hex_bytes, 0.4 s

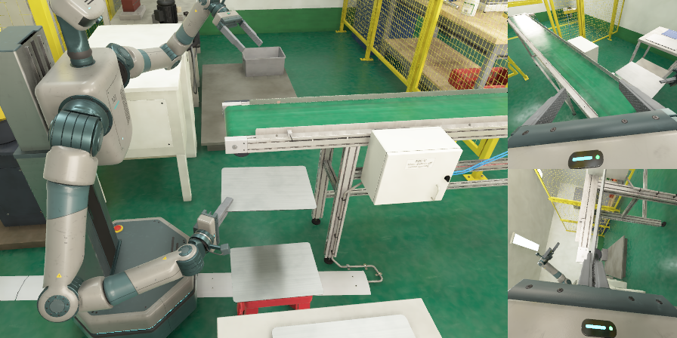R -82 837 893, 38 1 93, -1 100 -1, 2. L -12 517 1483, 67 55 -49, -51 -14 -85, 128. Camera 1569, 0 61 79, 100 0 0

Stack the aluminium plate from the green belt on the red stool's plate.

7EDC235CD7F77DC80DFFB800800800800800800000
